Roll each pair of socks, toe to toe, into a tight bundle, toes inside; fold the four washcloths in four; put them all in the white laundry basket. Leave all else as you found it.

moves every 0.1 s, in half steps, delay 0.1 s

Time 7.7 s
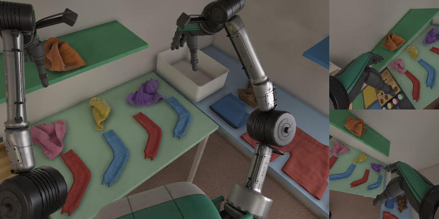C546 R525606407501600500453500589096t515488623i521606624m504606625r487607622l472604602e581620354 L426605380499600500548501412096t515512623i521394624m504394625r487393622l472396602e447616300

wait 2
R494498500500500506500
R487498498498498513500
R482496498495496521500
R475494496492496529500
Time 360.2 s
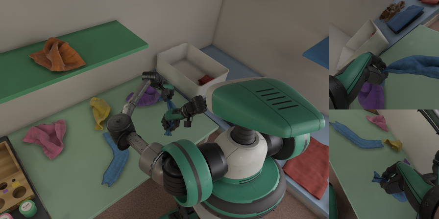C546 R525730435500600500406500533001t516543622i521559625m504559624r488556622l472558609e628692458 L520730485500600501422500438001t516458622i521441625m504441624r488445622l472442609e474682393

R451496453 L451496456
R452496454 L451496456
R452496454 L451496453
R455496457e440498488 L453496456
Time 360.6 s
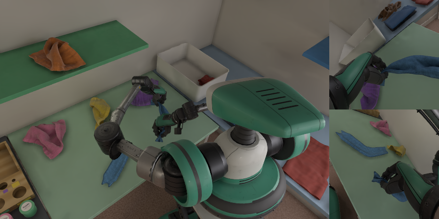C546 R515729425500600500406500533001t516543622i521559625m504559624r488556622l472558609e613694456 L510729475500600501422500438001t516458622i521441625m504441624r488445622l472442609e466682382

R471496472 L471498472
hold
hold
hold
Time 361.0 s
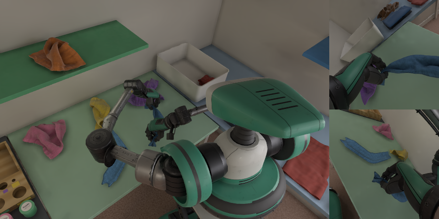C546 R508728419500600500406500534001t516543622i521559625m504559624r488556622l472558609e604694455 L503728468500600500422500438001t516458622i521441625m504441624r488445622l472442609e461682375

hold
hold
B499502500
B498509500
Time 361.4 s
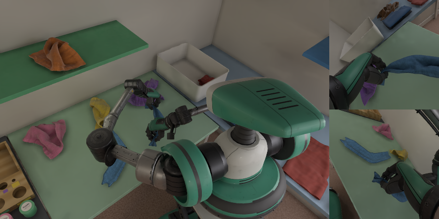C546 R509728419500600500406500533001t516543622i521559625m504559624r488556622l472558609e605694455 L504728469500600500422500438001t516458622i521441625m504441624r488445622l472442609e462682376

B496519500
B493528500
B490536500
B489543500
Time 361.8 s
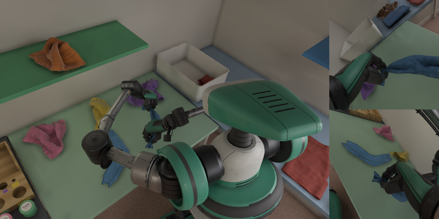C546 R504728415500600499406500533001t516543622i521559625m504559624r488556622l472558609e599694450 L499729465500600500422500438001t516458622i521441625m504441624r488445622l472442609e456682371

B488548500
R499500499 B488549500
B488549500
B488548500
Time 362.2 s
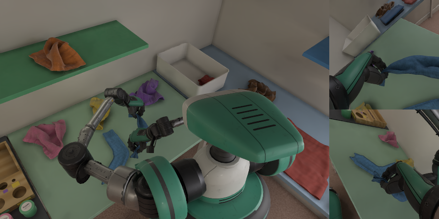C546 R487728401500600500406500533001t516543622i521559625m504559624r488556622l472558609e584694437 L482728451500600500422500438001t516458622i521441625m504441624r488445622l472442609e440682358

B489545500
B490539500
B492532500
B494523500
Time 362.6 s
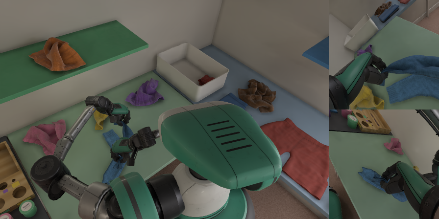C546 R472728388500600500406500533001t516543622i521559625m504559624r488556622l472558609e568694424 L467728438500600500422500438001t516458622i521441625m504441624r488445622l472442609e425682345

B497513500
hold
hold
hold
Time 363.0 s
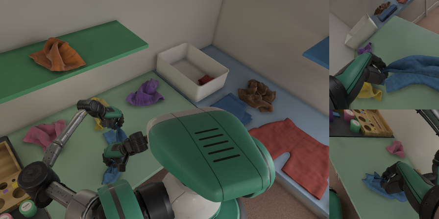C546 R467728384500600500406500533001t516543622i521559625m504559624r488556622l472558609e563694420 L462728433500600500422500438001t516458622i521441625m504441624r488445622l472442609e420682341

hold
hold
hold
hold
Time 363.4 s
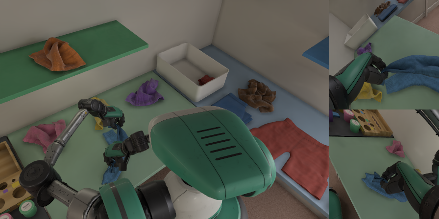C546 R467728384500600500406500533001t516543622i521559625m504559624r488556622l472558609e563694420 L462728434500600500422500438001t516458622i521441625m504441624r488445622l472442609e420682341

hold
R498516507 L497516506
R494532511 L494532511
R494538514 L492538515
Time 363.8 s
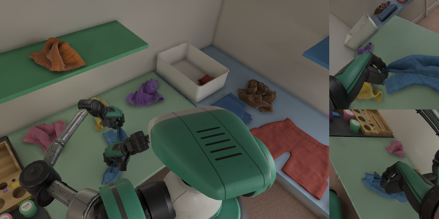C546 R467730385500600500406500533001t516543622i521559625m504559624r488556622l472558609e563694420 L462729434500600500422500438001t516458622i521441625m504441624r488445622l472442609e420682341

R495536515 L492538515
R498534510 L495534510
R500530503 L497530503
R500528500 L500528500
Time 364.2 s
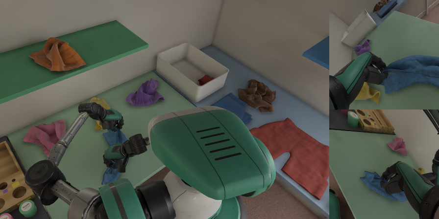C546 R466738388500600500406500533001t516543622i521559625m504559624r488556622l472558609e565697419 L460738437500600500422500438001t516458622i521441625m504441624r488445622l472442609e423686343

R500528500 L500526500
R496522498 L496520498
R493514496 L490514495
R489510494 L487512495
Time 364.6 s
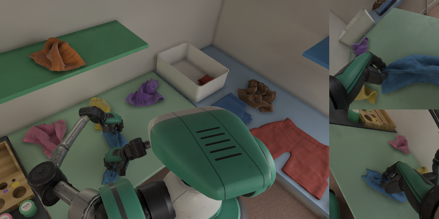C546 R466743388500600500406500533001t516543622i521559625m504559624r488556622l472558609e566700418 L460743437500600500422500438001t516458622i521441625m504441624r488445622l472442609e423688343

R489510494 L487510495
R492510494 L487510495
R492510494 L487510495
hold
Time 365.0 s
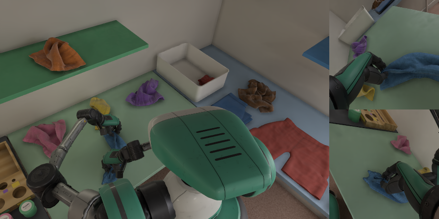C546 R463746387500600500406500533001t516543622i521559625m504559624r488556622l472558609e564701416 L457746436500600500422500438001t516458622i521441625m504441624r488445622l472442609e423689342

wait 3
R500500500
Rt500503499i500496499m500499500r500501500l500501500 Lt500497499i500504499m500501500r500499500
Rt499495501i500501500m500502501r500504500l500504500 Lt500505501i501500500m500498500r500495500l500496500
Rt499489502i500503500m500503501r500506500l500506500 Lt499510502i500497501m500497501r500493500l500493500
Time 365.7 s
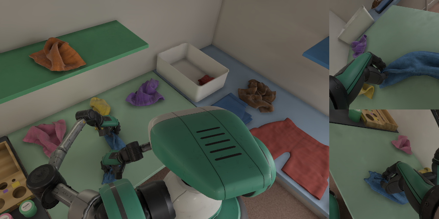C546 R463747386500600500406500533001t516542622i521559625m504559624r488557622l472559609e563702416 L456747436500600500422500438002t516458622i521441625m504441625r488444622l472442609e423689342

Rt499489502i500504501r500505500 Lt499511502i500497501m500497501
Rl500503500
Rt500495501i500503501m500503501r500503500l500503500 Li500498500m500498500r500497500l500498500
Ri500503500m500503500r500503500l500503500 Lt500503500i500497500m500497500r500497500l500497500
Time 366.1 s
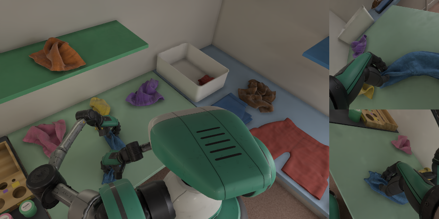C546 R463747386500600500406500533016t515531624i521563626m504562625r488562622l472564609e563702416 L456747436500600500422500438016t515469624i521438626m504438626r488438622l472435609e423689342

hold
Rt500499500
Rt500498500i500502500m500502500r500502500l500502500 L499498499t500502500i500498500m500498500r500498500l501498500
Rt500496500i500503500m500503500r500503500l500503500 Lt500503500i500497500m500497500r500497500l501497500
R500498500
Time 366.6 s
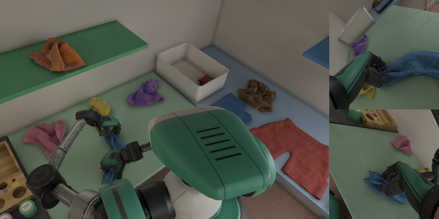C546 R463747386500600500406500533021t515529624i521565625m504565625r488566622l472567609e563702416 L456747436500600500422500438021t515472624i521435626m504435625r488434622l472432609e423689342

hold
Rt500498500i500502500m500502500r500502500l500502500 Lt500502500i500498500m500498500r500498500l500498500
Rt500497500i500503500m500503500r500503500l500503500 Lt500503500i500497500m500497500r500497500l500497500
Ri500502500
hold
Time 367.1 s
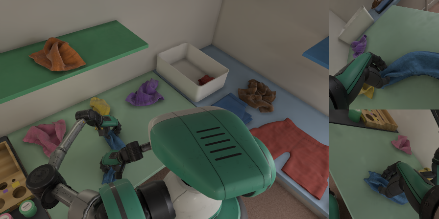C546 R463747386500600500406500533029t515525624i521569625m504569625r488569622l472571609e563701416 L456746436500600500422500438029t514475624i521431626m504431626r488431622l473428609e423689341

Rt500498500i500502500m500502500r500502500l500502500 Lt501502500i500498500m500498500r500498500l500498500
Rt501497500i500503500m500503500r500503500l500503500 Lt501503500i500497500m500497500r500497500l500497500
hold
Lt500502500
Rt500498500i500502500m500502500r500502500l500502500 Lt500503500i500498500m500498500r500498500l500498500
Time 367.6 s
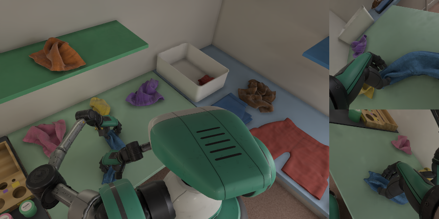C546 R463747386500600500406500533037t515521624i521573625m504573625r488574622l472575609e563701416 L456746436500600500422500438037t515479624i521427626m504427626r487426622l473424609e423689341

Rt500497500i500503500m500503500r500503500l500503500 Lt500503500i500497500m500497500r500497500l500497500
Rm500502500 Lt500503500
hold
Rt500498500i500502500m500502500r500502500l500502500 Lt500502500i500498500m500498500r500498500l500498500
Rt500497500i500503500m500503500r500503500l500503500 Lt500503500i500497500m500497500r500497500l500497500
hold
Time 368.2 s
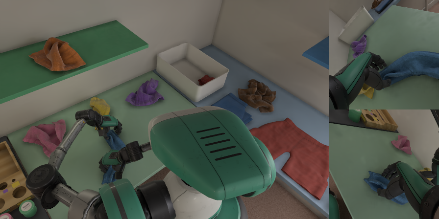C546 R463747386500600500406500533043t515518624i521576626m504576625r487577622l472578609e563701416 L456746436500600500422500438044t515482624i521424626m504424626r487423622l473421609e423689341

hold
Rt500498500i500502500m500502500r500502500l500502500 Lt500502500i500498500m500498500r500498500l500498500
Rt500497500i500503500m500503500r500503500l500503500 Lt500503500i500497500m500497500r500497500l500497500
Rt500497500
hold
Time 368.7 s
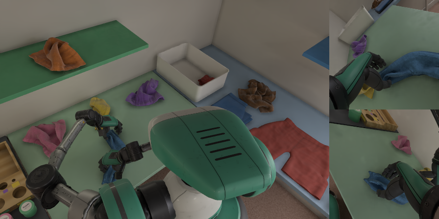C546 R463747386500600500406500533051t515514624i521580626m504580625r487581622l472582609e563701416 L456746436500600500422500438051t515486624i521420626m504420626r487419622l473417609e423689341

Rt500498500i500502500m500502500r500502500l501502500 Lt500502500i500498500m500498500r500498500l500499500
Rt500497500i500503500m500503500r500503500l501503500 Lt500503500i500497500m500497500r500497500l500497500
Lt500503500
hold
Rt500497500i500502500m500502500r500502500l500502500 Lt500502500i500498500m500498500r500498500l500499500
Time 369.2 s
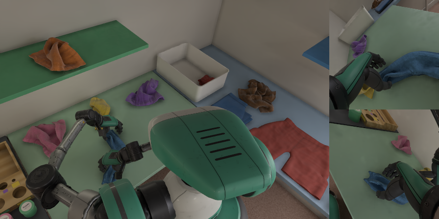C546 R463747386500600500406500533059t515510624i521584626m504584625r487584622l473587609e563701416 L456746436500600500422500438059t515490624i521416626m504416626r487416622l472413609e423689341

Rt500497500i500503500m500503500r500503500l500503500 Lt500503500i500497500m500497500r500497500l500498500
Rt500497500
Rl500501500
Rt500497500i500502500m500503500r500503500l500502499 Lt500503500i500498500m500498500r500498500l500498499
R500498500t500497500i500503500 L499498499t500504500i500497500m500497500r500497500l500497499
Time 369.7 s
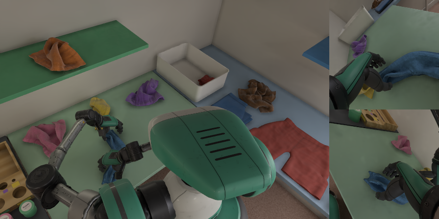C546 R463747386500600500406500533065t515507625i521587626m504587625r487587622l473590609e563701416 L456746436500600500422500438065t515493624i521413626m504413626r487413622l472411609e423689341

hold
Rl499503499
Rt500497500i500503500m500503500r500503500l499506498 Lt500502500i500498500m500498500r500497500l500497499
Rt500497500 Lt500503500i500497500m500497500r500497500
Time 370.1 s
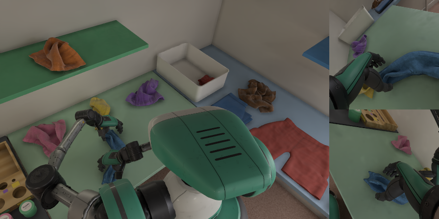C546 R463746386500600500406500533070t515504625i521590626m504589625r487590622l473589609e563701416 L456746435500600500422500438071t515496624i521410626m504410626r487410622l472408608e423689341

Ll500498499
hold
Rt500497500i500503500m500503500r500503500l500503499 Lt500503500i500498500m500497500r500497500l500497499
Rt500497500 Li500497500
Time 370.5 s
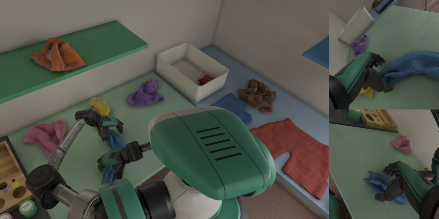C546 R463746386500600500406500533075t515502625i521592626m504592625r487592622l472594607e563701416 L456746435500600500422500438076t514499624i521408626m504408626r487407622l473408608e423689341

hold
hold
R501498499 L500498500
R501490499e498490504 L500490500
R500482500 L501482499
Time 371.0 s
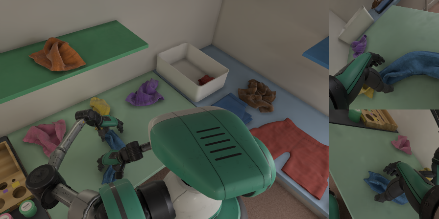C546 R463746386500600500406500533081t515499625i521595626m504595625r487595622l472596607e563701416 L456746435500600500422500438081t514501624i521405626m504405626r487405622l472404607e423689341

R500478500 L501478499
R500476500 L500478500
R500476500 L499476501
R501480499 L500478500
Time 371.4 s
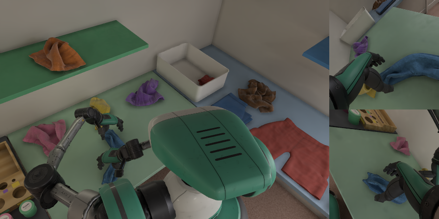C546 R463742386500600500406500533081t515499625i521595626m504595625r487595622l472596607e562699417 L456742435500600500422500438081t514501624i521405626m504405626r487405622l472404607e422687341

R501488499
hold
L500498500
hold
Rt500502500i500498500m500498500r500498500l500499501 Lt501498500i500502500m500502500r500502500l500501501
Rt501505500 L500500497t501496501i500501500m500501500
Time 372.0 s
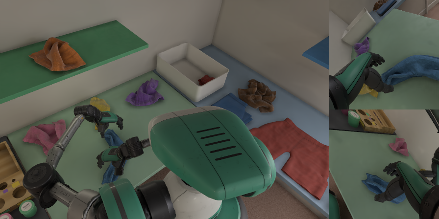C546 R463739386500600500406500533081t515499625i521595626m504595625r487595622l472596607e562698417 L456739435500600500422500438081t514501624i521405626m504405626r487405622l472404607e422686341

R499500499t500501500i500499500r500499500l500498501 Lt501489501i500504501m500503500r500504500l500503501
Rt500501500i500499500r500497500l500498501 L500500497t500497500i500503500m500503500
Rt500510500i499494500m500496500r500495500l500496502 L500500497t500495500m500501500r500504500l500503501
Rt500501500i500499500m500498500r500499500l500499500 L500500497t500485499i500508500m500505499r500503500l500503501
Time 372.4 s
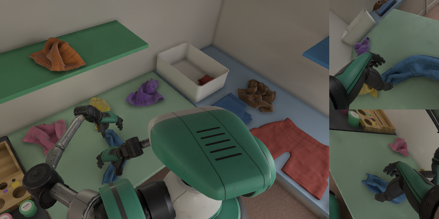C546 R463740386500600500406500533076t515502625i521593626m504593625r487592622l472593608e562698417 L456739435500600500422500438071t515494625i521409626m504408626r487409622l472407608e421686341

R499500499t500503500i500496500m500495500r500496500l500496501 L500500497t500498500i500501500m500505500r500504500l500505501
R499502499t500501500i500496500m500495500r500496500l500497501 L500500497t500501500i500503500m500505500r500504500
Ri500496500m500495500l500494501 L500500497t500504499i500502499m500505500r500505500l500504501
Rt500503500i500496500m500495500r500496500 L500500497i500502499m500504500r500504500
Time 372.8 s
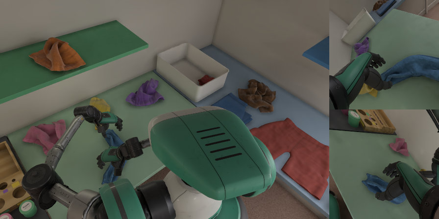C546 R462740386500600500406500533065t515507625i521587626m504587625r487587622l472589609e562698417 L456740434500600500422500438062t515490625i521413626m504414625r487413622l472412609e421686340

R501500499t500503500i500496500m500495500r500496500l500495500 L500500497t500497500i500503500m500505500r500505500l500504500
Rt500503500i500496500m500495500r500495500 L502500496m500501500
Rt500503500i500496500m500495500r500495500l500496500 L502500496t500489500i500507500m500502500r500505500l500505500
R499500499t500503500i500495500m500496500r500495500 Lt500499500i500502500m500502500r500502500l500501500
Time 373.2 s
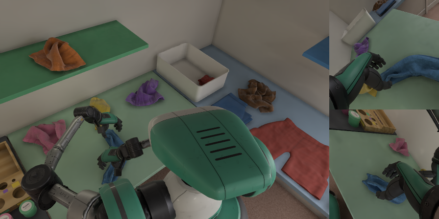C546 R463740386500600500406500533057t515510625i521583626m504581625r487582622l472583609e562698417 L456740434500600500422500438056t515488625i521416626m504418625r487419622l472417609e421686340

Rt500503500i500495500m500495500r500495500l500496500 L500500497t500496500i500505500m500505500r500505500l500505500
R499502499t500504500i500495500l500497500 L500500497i500505500m500505500
Rt500504500i500494500m500495500r500495500l500496500 L500500497t500496500m500505500r500505500l500505500
Rt500504500l500497500 L500500497t500496500i500505500m500505500l500503500
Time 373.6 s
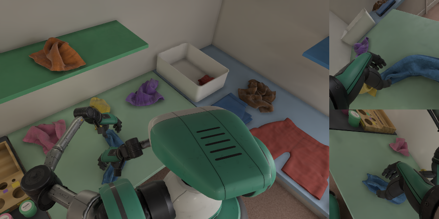C546 R462740386500600500406500533047t515514625i521577626m504576625r487577622l472578609e561699417 L456740433500600500422500438045t515483625i521423626m504423625r487424622l472422609e421686339

R501500499t500505500i500495500m500495500r500495500l500496500 L500500497t500494499m500502500r500505500l500504500
Rt500505500m500497500l500496500 L500500497t500499500m500502500r500503500l500502500
R499500499t500505500i500495500m500495500r500495500l500495500 L500500497t499496500i500506500m500505500r500505500l500505500
R497502500t500505500m500497500l500496500 L501502499
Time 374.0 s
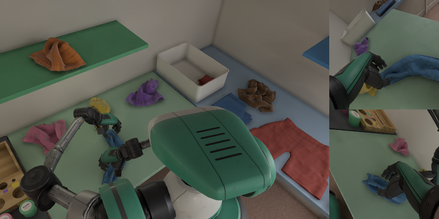C546 R462741385500600500406500533036t515519625i521571626m504571625r487571622l472574609e562699417 L456740433500600500422500438037t515479624i521427626m504426625r487428622l472426609e420686339

R496502501t500506500i500495500m500495500r500495500l500495500 L504502502t500496500i500506500m500505500r500505500l500505500
R496502501t500506500 L506504503t500496500i500504500m500505500r500504500l500504500
R494502503t500506500i500495500m500495500r500495500l500495500 L507504504t500496500i500506500m500505500r500505500l500505500
R494504503t500506500 L507504504t500496500m500505500l500504500
